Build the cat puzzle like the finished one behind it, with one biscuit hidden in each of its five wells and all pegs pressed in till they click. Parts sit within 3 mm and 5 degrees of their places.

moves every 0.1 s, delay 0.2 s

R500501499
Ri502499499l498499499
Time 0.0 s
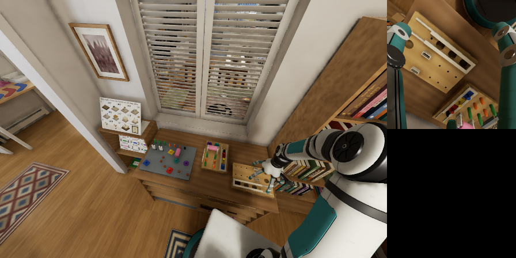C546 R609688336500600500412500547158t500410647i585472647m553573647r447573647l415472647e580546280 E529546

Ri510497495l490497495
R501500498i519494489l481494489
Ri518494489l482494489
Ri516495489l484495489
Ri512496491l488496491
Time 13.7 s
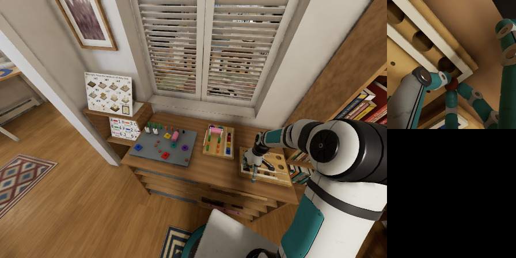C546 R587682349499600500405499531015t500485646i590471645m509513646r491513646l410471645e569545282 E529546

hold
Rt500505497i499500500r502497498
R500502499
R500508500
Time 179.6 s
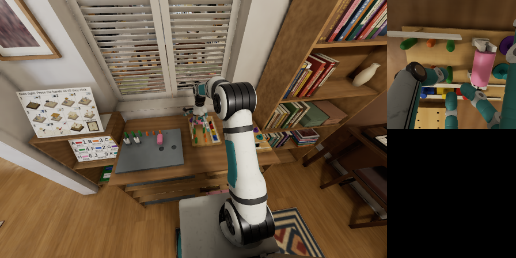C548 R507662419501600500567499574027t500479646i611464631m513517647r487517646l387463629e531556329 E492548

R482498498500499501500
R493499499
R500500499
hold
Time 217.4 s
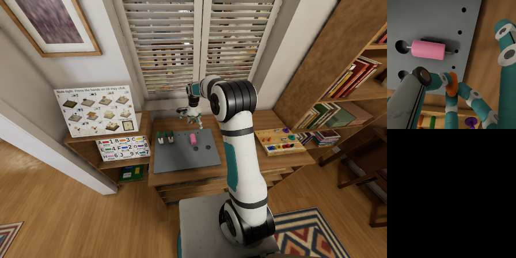C548 R505658412500600501559500581011t500487645i589471646m508511646r493511646l410470644e534551321 E492548

R556494501500500499500
R556496501
R557498501
R557499501500500499500
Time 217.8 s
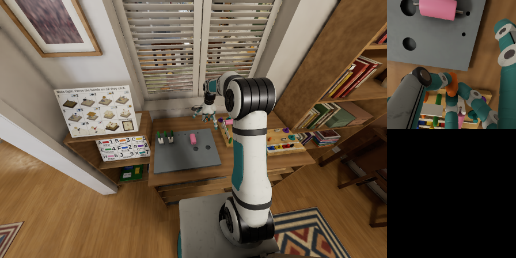C548 R529655413501600500558499581011t500487645i589471646m508511646r493511646l410470644e543548319 E492548

R557500501
R556500501
R556501501
R557501501
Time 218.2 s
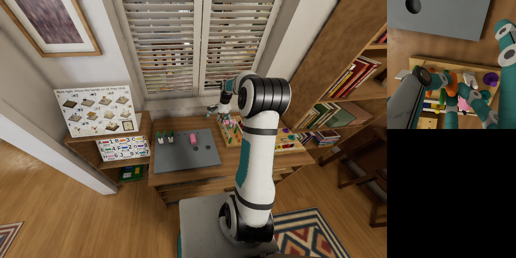C548 R553654414501600500558499581011t500487645i589471646m508511646r493511646l410470644e552547320 E492548

R557501501500500499500t500534470m479472472r521470469l501501501
R556501501
R556502501
R556504501
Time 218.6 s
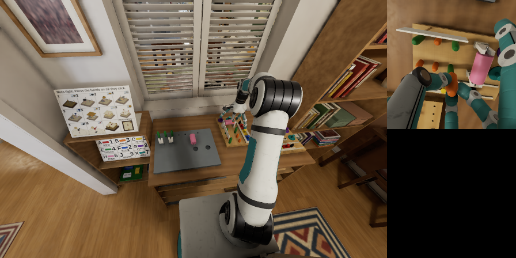C548 R577654415502600500558499581011t500487645i589471646m508511646r492511646l410471645e561550321 E492548

R556505501
R556506501500500499500
R556508501
R555511501
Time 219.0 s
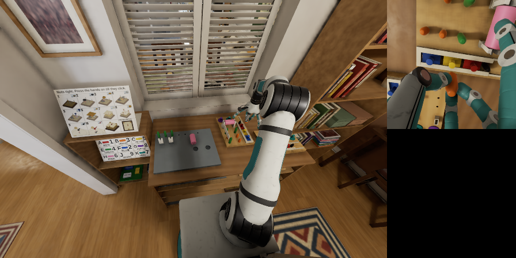C548 R600656416502600500558499581011t500487645i589471646m508511646r492510646l411471645e571555325 E492548

R555514501501500499500
R553518501
R551523501
R545531501
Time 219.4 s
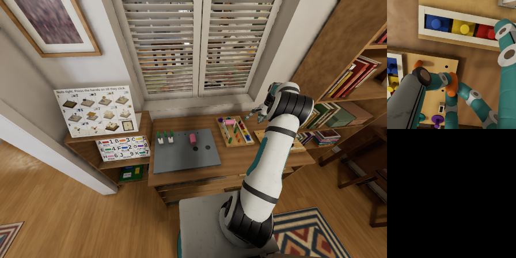C548 R624660417503600501558498581011t500487645i589471646m508511646r492510646l411471645e581564329 E492548

R538539501500500499500
R526539501
R513532501
R505519500
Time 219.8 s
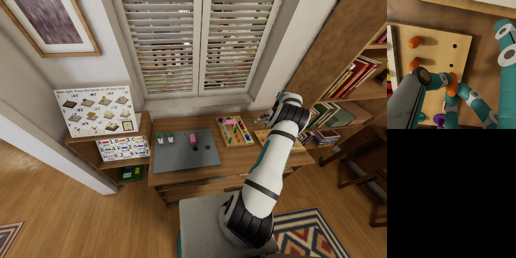C548 R641674418503600500558498581011t500487645i589471646m508511646r492510646l411471645e592579333 E492548

R501509499
hold
hold
hold
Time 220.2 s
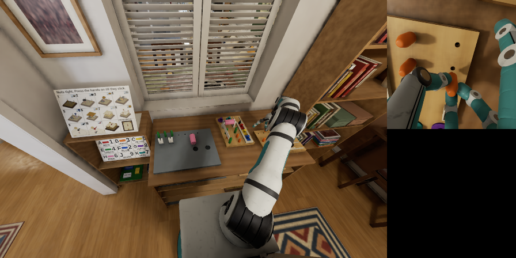C548 R643681418504600500558498581011t500487645i589471646m508511646r492510646l411471645e594585335 E492548

hold
hold
R501501500
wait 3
R501507500
R501513500501500501500
R501515500
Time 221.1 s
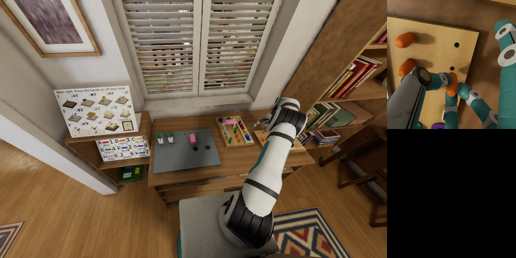C548 R643681418504600501558497581011t500487645i589471646m508511646r492510646l411471645e594585335 E492548

R501513500
R501508500
hold
R501505499
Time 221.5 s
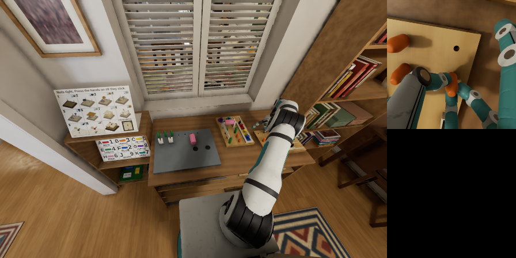C548 R643686419503600501558497581011t500487645i589471646m507511646r492510646l411471645e595587336 E492548

hold
hold
R501508500
R501512500
R501514499t500533471m480472471r522470468
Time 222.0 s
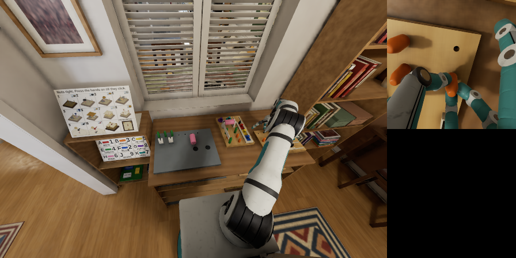C548 R643686419503600501558497581011t500487645i589471646m507511646r492510646l411471645e595587336 E492548

R501517499
R501520499t500535469m480472472r521471470
R501518499
R501519499
